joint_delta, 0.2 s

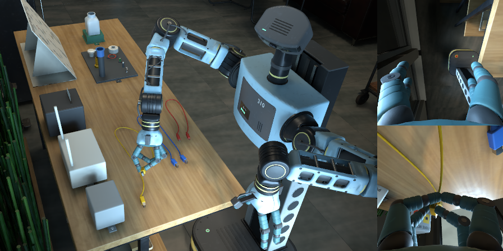R joints 117 35 -124 110 105 -40 -84, 480 -42 896, 20 40 -90, -86 51 3, 0, tips 19 -4 109, 19 8 109, -19 -4 123, -19 -25 132. L joints 20 109 1 121 -64 98 -60, 342 371 1040, 0 0 -100, 0 -100 0, 112, tips 19 66 131, 19 -66 131, -19 -66 131, -19 66 131. Torso joints 625. Base. Camera 817 835 1863, -37 -68 -64, -90 43 7

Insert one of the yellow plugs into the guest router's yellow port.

R464592524492584486452500t500502498i500497498m500492495r500519494
